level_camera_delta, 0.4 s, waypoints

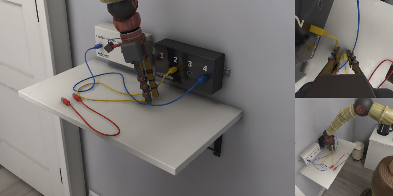R 3 545 1022, 26 96 -8, -26 0 -97, 23. Camera 582, 0 48 88, 100 0 0

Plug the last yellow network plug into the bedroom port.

R486510501500496500500
